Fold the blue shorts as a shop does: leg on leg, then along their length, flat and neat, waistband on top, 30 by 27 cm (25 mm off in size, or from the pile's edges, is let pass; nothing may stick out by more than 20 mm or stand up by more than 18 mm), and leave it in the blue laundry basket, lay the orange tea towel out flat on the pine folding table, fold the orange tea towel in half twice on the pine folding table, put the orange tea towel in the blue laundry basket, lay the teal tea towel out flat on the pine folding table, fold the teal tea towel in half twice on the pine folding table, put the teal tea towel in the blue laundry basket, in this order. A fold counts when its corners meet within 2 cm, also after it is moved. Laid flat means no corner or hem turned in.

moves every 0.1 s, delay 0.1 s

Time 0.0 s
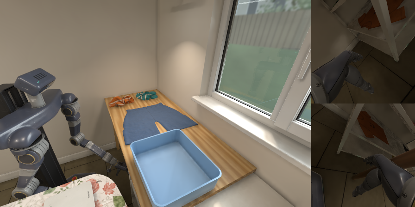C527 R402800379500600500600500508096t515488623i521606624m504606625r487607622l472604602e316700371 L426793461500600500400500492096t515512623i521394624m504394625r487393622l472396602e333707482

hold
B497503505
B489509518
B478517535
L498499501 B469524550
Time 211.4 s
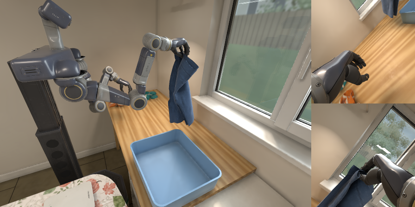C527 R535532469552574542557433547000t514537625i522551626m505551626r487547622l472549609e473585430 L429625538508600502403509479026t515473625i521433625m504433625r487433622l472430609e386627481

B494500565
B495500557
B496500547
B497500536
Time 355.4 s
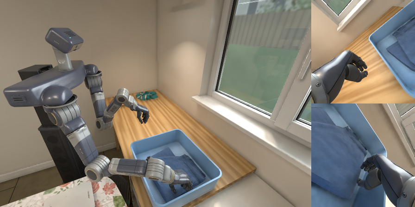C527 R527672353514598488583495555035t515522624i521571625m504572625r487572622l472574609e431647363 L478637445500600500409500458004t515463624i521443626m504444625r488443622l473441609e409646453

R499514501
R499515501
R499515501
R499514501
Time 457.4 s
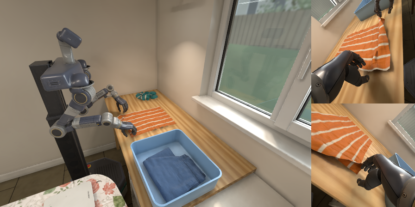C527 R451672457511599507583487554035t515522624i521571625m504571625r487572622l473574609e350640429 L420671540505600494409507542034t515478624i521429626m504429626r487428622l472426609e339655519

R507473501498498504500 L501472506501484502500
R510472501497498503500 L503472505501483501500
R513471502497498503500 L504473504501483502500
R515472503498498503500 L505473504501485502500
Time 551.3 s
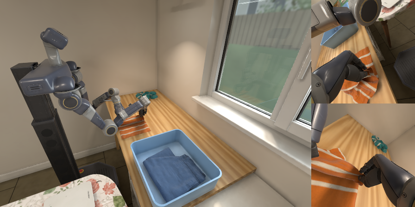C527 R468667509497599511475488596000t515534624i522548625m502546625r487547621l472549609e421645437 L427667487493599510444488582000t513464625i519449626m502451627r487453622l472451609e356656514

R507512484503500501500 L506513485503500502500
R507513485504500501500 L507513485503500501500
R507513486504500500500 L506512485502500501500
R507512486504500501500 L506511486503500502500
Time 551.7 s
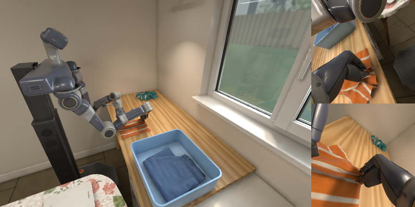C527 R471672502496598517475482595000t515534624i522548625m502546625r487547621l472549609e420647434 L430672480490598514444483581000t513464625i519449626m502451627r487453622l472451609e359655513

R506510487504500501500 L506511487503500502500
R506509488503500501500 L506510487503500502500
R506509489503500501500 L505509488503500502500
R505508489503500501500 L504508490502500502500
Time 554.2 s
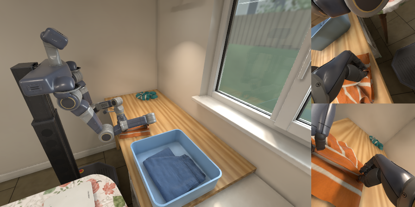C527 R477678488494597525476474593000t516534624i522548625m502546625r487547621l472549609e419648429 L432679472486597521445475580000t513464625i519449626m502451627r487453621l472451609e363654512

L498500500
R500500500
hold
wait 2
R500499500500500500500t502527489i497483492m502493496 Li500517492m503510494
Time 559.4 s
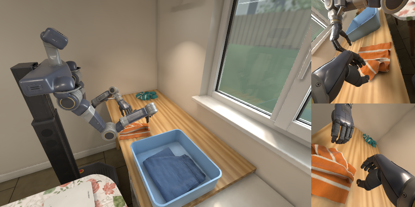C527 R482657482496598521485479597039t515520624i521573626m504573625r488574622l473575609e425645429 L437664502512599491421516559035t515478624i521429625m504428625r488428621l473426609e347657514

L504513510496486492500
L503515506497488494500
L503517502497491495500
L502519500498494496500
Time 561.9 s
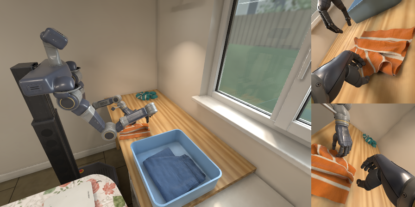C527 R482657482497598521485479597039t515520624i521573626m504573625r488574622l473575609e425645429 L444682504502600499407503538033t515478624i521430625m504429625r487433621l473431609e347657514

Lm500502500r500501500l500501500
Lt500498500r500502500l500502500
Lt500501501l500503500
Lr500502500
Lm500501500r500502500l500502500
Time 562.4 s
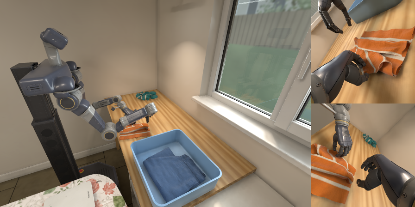C527 R482657482496598521485479597039t515520624i521573626m504573625r488574622l473575609e425645429 L444682504503600499407503538025t515472624i521433625m504432625r487436621l472434609e347657514

hold
Lt500502500l500501500
Lr500501500l500501500
L499503500t500497500i500503500m500502500
Lt501487497i500508498m500504499
L498504500t502477492i500513496m500507498
Lt502474491i499514496m500508498r500502500l500502500
hold
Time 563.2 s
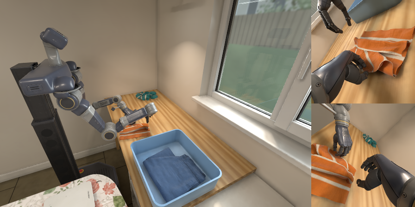C527 R482657482496598521485479597039t515520624i521573626m504573625r488574622l473575609e425645429 L444682504503600499407503538003t517457620i521442623m504438623r487438621l472436609e347657514

L498503500i499508498m500505499r500503500l500503500
Lt501486494i500510497m500506499r500503500l500503500
L499505501m500507499r500503500l500503500
Lt502485493i500511496r500503500l500503500
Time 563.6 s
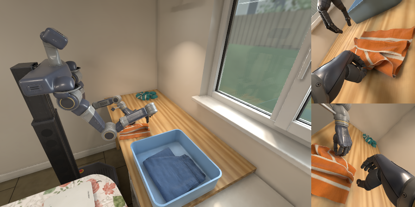C527 R482657482497598521485479597039t515520624i521573626m504573625r488574622l473575609e425645429 L444682503504600499407504538000t517456620i520442623m504439624r487441621l472439609e347657514

Li500511496m501507498r500503500
L498506501t501484493i499512496m501507498l500502500
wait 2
Lt501483492m500508497r500501500l500501500
Lt502482492i500512496
L497505501
Lm501508498r500501500l501501500
L498506501t502481491i500514495r500502500l501502500
hold
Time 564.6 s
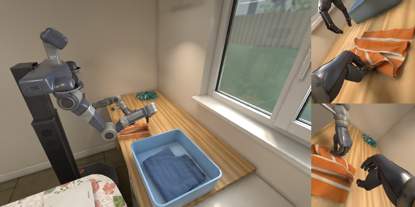C527 R482657482497598521485479597039t515520624i521573626m504573625r488574622l473575609e425645429 L445682504504600499407504538000t517457621i521444625m504442625r487447621l473445609e347657514

Lm500508497
L497506500t501480491
Lm500508497
Lr500501500l500501500
L497505500i499514495m501509497
Lt501480490i498515494
Ll500501500
L497506500t501479490r500501500
Li500515494
hold
Lm500509496
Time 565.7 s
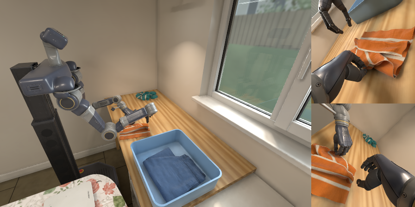C527 R482657482496598521485479597039t515520624i521573626m504573625r488574622l473575609e425645429 L445682504504600499407504538000t517456622i521444625m504443625r487449621l473447609e347657514

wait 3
L498497500
L498495499501501503500
L499492498501502503500m501509496l500501500
L498489497501502502500
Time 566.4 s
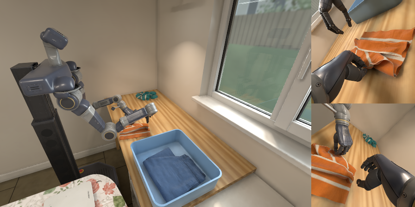C527 R482657482496598521485479597039t515520624i521573626m504573625r488574622l473575609e425645429 L444680503501600500408501539000t517456622i521444625m504443625r487449621l473447609e349657515

L498487496501503502500
L498488496501504502500
L498489495501504503500
L498489494501504503500
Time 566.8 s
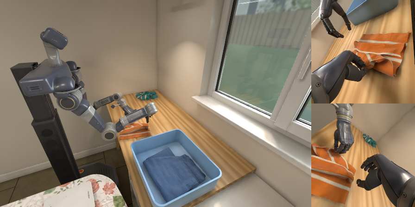C527 R482657482497598521485479597039t515520624i521573626m504573625r488574622l473575609e425645429 L444675502498600501410498543000t517455622i521444625m505444625r487449621l473448609e354656515

L497489494502505503500
L496490494501505502500i499516493
L497494496
L499498498500501501500
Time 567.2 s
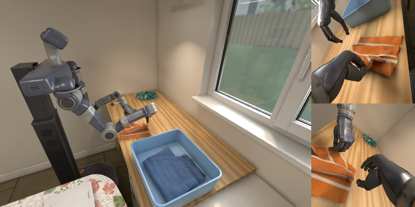C527 R482657482496598521485479597039t515520624i521573626m504573625r488574622l473575609e425645429 L443671499494600503413494549000t518455622i521443625m505443625r487449621l473448609e357656515

hold
hold
hold
L500493496501502500500
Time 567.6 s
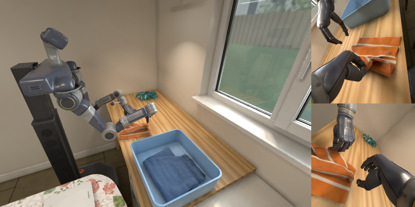C527 R482657482496598521485479597039t515520624i521573626m504573625r488574622l473575609e425645429 L443671499494600503413493549000t518455622i521443625m505443625r487449621l473448609e358656515

L501487492501504501500
L502485489501505501500
L502486488501505502500
L502486488501505502500
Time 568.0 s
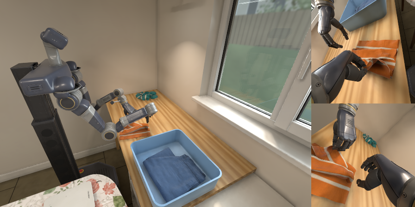C527 R482657482496598521485479597039t515520624i521573626m504573625r488574622l473575609e425645429 L443666495492600505417491554000t518455622i521443625m505443625r487449621l473448609e364654515

L502487488501505502500
L502489487501506501500
L502490487501507501500
L502490486501507502500
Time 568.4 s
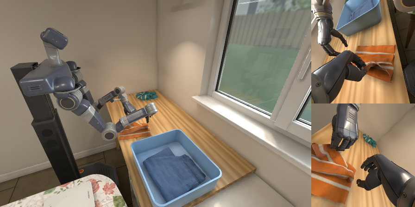C527 R482657482496598521485479597039t515520624i521573626m504573625r488574622l473575609e425645429 L445661490490599508422488561000t518455622i521443625m505443625r487449621l473448609e371651514

L503489485501507502500
L503491484501508502500
L502493484502508501500
L501496484502507501500
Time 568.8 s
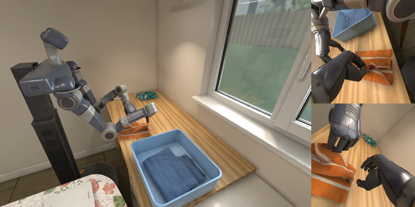C527 R482657482496598521485479597039t515520624i521573626m504573625r488574622l473575609e425645429 L446657483488599511430484569000t518455622i521443625m505443625r487449621l473448609e378648513

L501498483501507501500
L501500483501507501500
L501502483501507501500
L501503483501507501500
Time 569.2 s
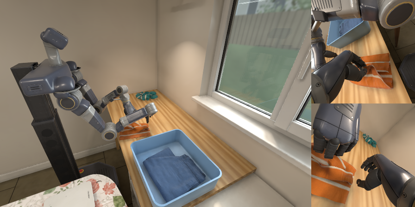C527 R482657482496598521485479597039t515520624i521573626m504573625r488574622l473575609e425645429 L447656477488598515437481575000t517455622i521443625m505443625r487449621l473448609e381646511

L501504484501506501500
L500503490500504500500
hold
hold
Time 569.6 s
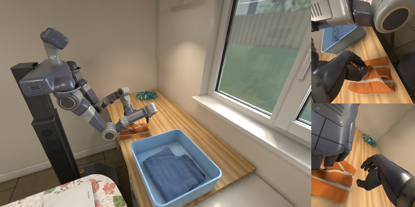C527 R482657482496598521485479597039t515520624i521573626m504573625r488574622l473575609e425645429 L447658470488598517444479581000t517455622i521443625m505443625r487449621l473448609e383645509

hold
hold
hold
L498500496500501500500
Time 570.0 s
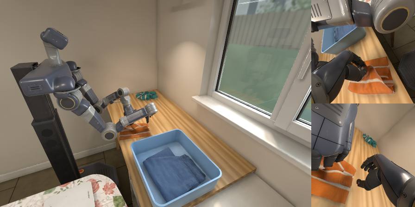C527 R482657482496598521485479597039t515520624i521573626m504573625r488574622l473575609e425645429 L447658470488598517444480581000t517455622i521443625m505443625r487449621l473448609e383645509

L497500492500503500500
L497500491500504500500
L497500492500504500500
L497500491501503500500
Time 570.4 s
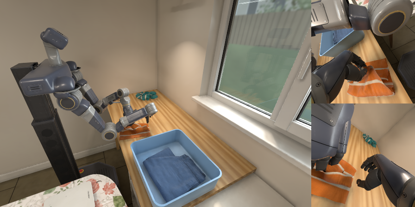C527 R482657482496598521485479597039t515520624i521573626m504573625r488574622l473575609e425645429 L447658467489598517449479583000t517455622i521443625m505443625r487449621l473448609e383644508

L496501491501503500500
L496501491500504500500
L496502492500504500500
L496502492501504500500
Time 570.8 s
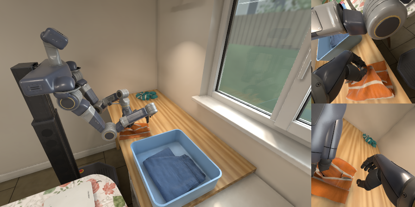C527 R482657482496598521485479597039t515520624i521573626m504573625r488574622l473575609e425645429 L445659463490598519453478586000t517455622i521443625m505443625r487449621l473448609e384644507

L496502492501504501500
hold
hold
L499499500
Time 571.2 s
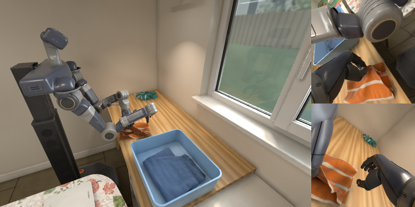C527 R482657482496598521485479597039t515520624i521573626m504573625r488574622l473575609e425645429 L445660461490597520457477587000t517455622i521443625m505443625r487449621l473448609e384643506

hold
hold
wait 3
R500499496500502500500 L497502499501504498500
R501498492500503500500 L496504498501508496500
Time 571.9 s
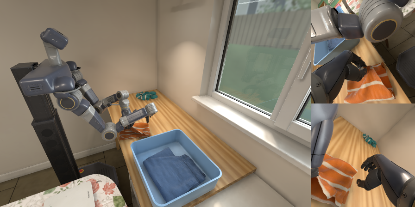C527 R483657481497598521486479597039t515520624i521573626m504573625r488574622l473575609e425645429 L445660460491597521458477588000t517455622i521443625m505443625r487449621l473448609e384643506

R502498491500504500500 L495505497502509495500
R502498492500504499500 L495505497502509496500
R501498492500504499500 L495506498502510496500
R501498492500504500500 L495506498502510496500
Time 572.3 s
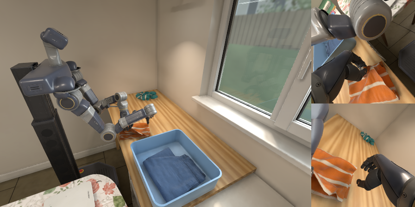C527 R484657478498598521491479597039t515520624i521573626m504573625r488574622l473575609e424646428 L443662459500597524468477592000t517455621i521443625m505443625r487449621l473448609e383645507

R502498492500503500500 L495506498502509496500
R502498492500503500500 L495506499501509496500
R501498493500504500500 L495506499501510496500
R501498493499504500500 L495505499502510495500
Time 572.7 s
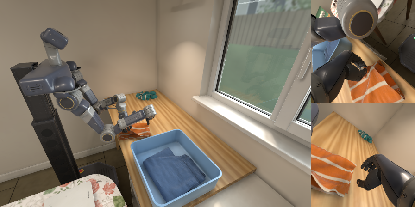C527 R485656474499598521498479598039t515520624i521573626m504573625r488574622l473575609e423647426 L442666458511596526482476596000t517455621i521443625m505443625r487449621l473448609e380646508

R501498493499503500500 L495506500501509495500
R501498492499503500500 L495507501501509496500
R501498493499504500500 L495506501501509496500
R501498493499504500500 L495506500500509496500
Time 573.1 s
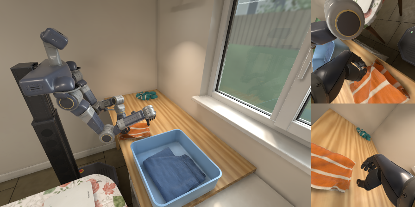C527 R486656470500598520503480598039t515520624i521573626m504573625r488574622l473575609e423647425 L441668458521595525494476597000t517455621i521443625m505444625r487449621l473448609e377648510

R501498493499503500500 L495507500500510496500
R501498493499503500500 L495507501500510495500r500501500
R501498493499504500500 L494508501500509495500
R501499493499504500500 L495507501501509496500
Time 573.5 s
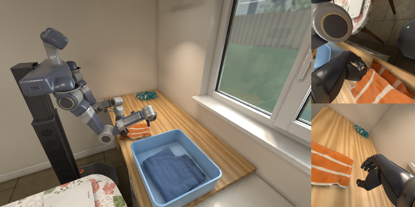C527 R487655467501598519508481598039t515520624i521573626m504573625r488574622l473575609e422647425 L439672458531593521507476597000t517455621i522443625m505444625r487450621l473448609e373650512

R501499494499503500500 L495508501501509496500
R501498494499503500500 L495507501500509496500
L496504501
L498501501500502499500
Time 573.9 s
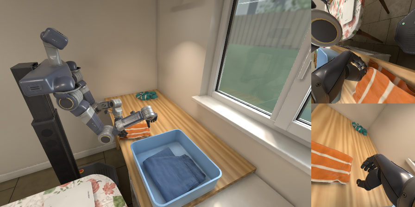C527 R488655464502598517513482598039t515520624i521573626m504573625r488574622l473575609e422647424 L438675459538591518517474595000t517455621i522443625m505444625r487450621l473448609e370652513

hold
hold
L499499500
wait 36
L496500501
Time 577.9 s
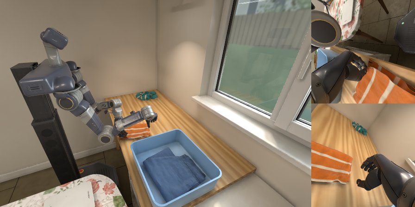C527 R488655464502598517512483598039t515520624i521573626m504573625r488574622l473575609e422647424 L438675459538591518518474595000t517455621i522443625m505444625r487450621l473448609e370652513

L494500501500502500500
L493500501
L494500501500502500500
L495501501500503500500m500508497
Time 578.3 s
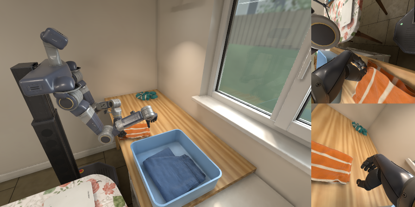C527 R488655464502598517512483598039t515520624i521573626m504573625r488574622l473575609e422647424 L436675459538591517520474595000t517455621i522443625m505444625r487450621l473448609e368652514

L495502501
L495503501500502500500
L496504501500502500500t502480490
Li498517493
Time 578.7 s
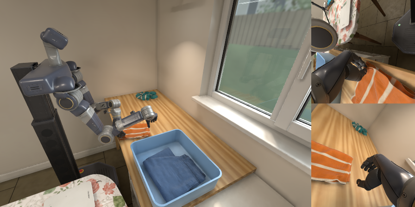C527 R488655464502598517512483598039t515520624i521573626m504573625r488574622l473575609e422647424 L435676459539591515523474594000t517455621i522443625m504445625r487450621l473448609e367653514

hold
hold
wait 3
L499499499t502483492i501515494m500505497r500498501l499499500
L499499499500501499500t500499499i501503498m500497499r500491501l498491501
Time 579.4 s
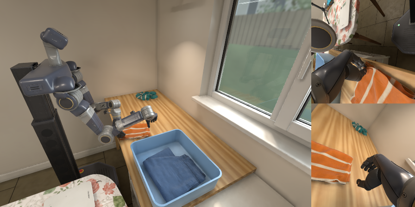C527 R488655464502598517512483598039t515520624i521573626m504573625r488574622l473575609e422647424 L434677459539591515523474594000t516455621i520443626m504445625r487450621l472448609e367653514

L498498499t499516503i501490500m500489500r500483501l499486501
L498498499500500500500t498523503i500486500m500489500r500480501l500484500
Lt499524503i500485500m500486501r500487499l501490499
L499499499t500512501i500492500m500492501l501493499
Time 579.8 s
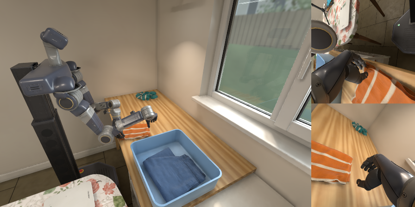C527 R488655464502598517512483598039t515520624i521573626m504573625r488574622l473575609e422647424 L434676458539591515524474594022t515471624i521433626m504435625r487431623l471433610e367653514

Li500498500l501495500
Lt500499500
hold
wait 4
L499488499500496502500
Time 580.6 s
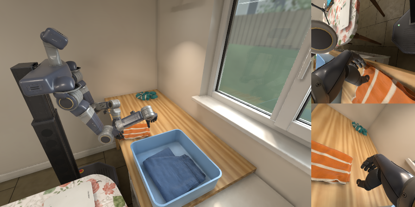C527 R488655464502598517512483598039t515520624i521573626m504573625r488574622l473575609e422647424 L434676458539591515524474594034t515478625i521428625m504429626r487429621l473426610e367653514

L499479498499492504500
L500479499498489505500
L500485501498488505500
L500487503497487504500
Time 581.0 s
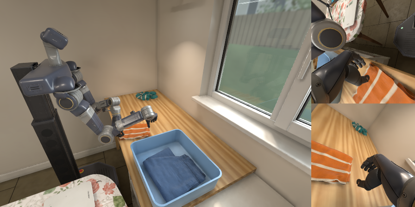C527 R488655464502598517512483598039t515520624i521573626m504573625r488574622l473575609e422647424 L434669458531593518513477596034t515478625i521428625m504429626r487429621l473426610e372651512

L499489505497486504500
L498491507496486505500
L498492508496486505500
L499493509497486504500
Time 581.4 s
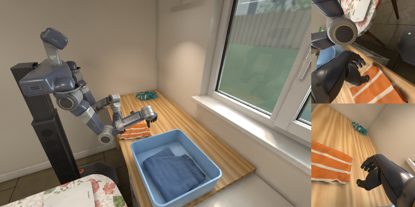C527 R488655464502598517512483598039t515520624i521573626m504573625r488574622l473575609e422647424 L434665460520596518494482598034t515478625i521428625m504429626r487429621l473426610e372651512

L499495510497486504500
L499496511496486504500
L499497511496486504500
L499498512496486503500
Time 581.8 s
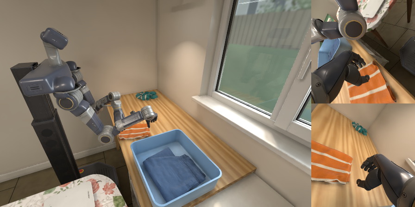C527 R488655464502598517512483598039t515520624i521573626m504573625r488574622l473575609e422647424 L434663464510598516474487596034t515478625i521428625m504429626r487429621l473426610e370652513

L498498512496486502500
L498498513496486502500
L499498514496485502500
L499498515496485502500
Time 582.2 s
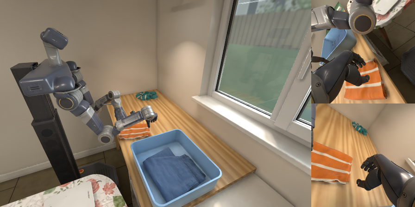C527 R488655464502598517512483598039t515520624i521573626m504573625r488574622l473575609e422647424 L433662470503599512454491588034t515478625i521428625m504429626r487429621l473426610e366653513

L498498515496486502500
L498499516496486502500
L499500516496487502500
L499500510498492501500
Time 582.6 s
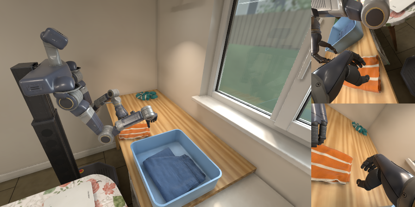C527 R488655464502598517512483598039t515520624i521573626m504573625r488574622l473575609e422647424 L433662476498600505436494576034t515478625i521428625m504429626r487429621l473426610e361655514

hold
L498499500500500500500
hold
hold
R492502500499498499500t500504500i500495500m500497500r500496500l500497500 L501501501t500503500i500497500m500497500r500496500l500496500
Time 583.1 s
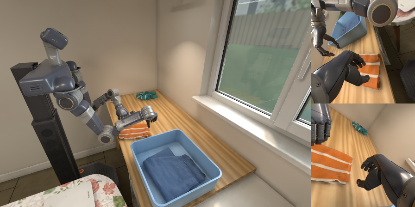C527 R488655464502598517512483598039t515520624i521573626m504573625r488574622l473575609e422647424 L433662478497600504432495573034t515478625i521428625m504429626r487429621l473426610e360655514

R486505499497495499500t500512500i500487500m500489500r500488500l500489500 L503503503499501499500t500505500i500495500m500495500r500494500l500495500
R484507499497494500500t500512500i500487500m500489500r500488500l500489500 L503504504498501498500
R485508500497494500500t500511500i500493499m500489500r500490500l500489500 L503504504
R485508500497493500500t500503500i500495499m500495500r500495500 L503505504499501499500
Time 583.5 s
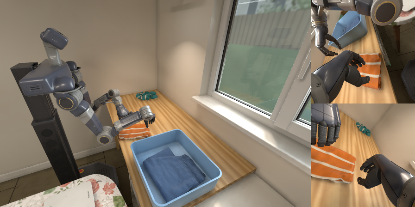C527 R483657464501599514507485599020t515529624i521563626m504565625r488564622l473567610e420649424 L434663479498600502433497574042t515481625i521424625m504424626r487423621l472422610e360655515

R486508500497493500500t500503500m500497500 L503505504498501498500
R488509499497494500500t500502499m501500500 L503506504498501498500
R489510500496494500500t501508497i500496499m500498499 L503506504499501499500
R490510500497494500500t500501500i500501500m500499500 L502506503499501499500
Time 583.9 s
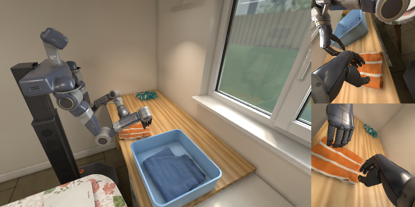C527 R477662463500600509496491599009t515535624i521558625m504559625r488559622l473561610e417650423 L437666480500600500434500575044t515482625i521423625m504424626r487423621l472422610e358655515

R491511500498494500500t500505499i500498500m500498500 L502507503
R491512500498495500500t500508498i500497499m500498499 L503508503500501500500
R491512501497495500500t499498501i500501500m500500501 L503509503500502500500
R492513501497495500500i500502501m500501501 L502509503
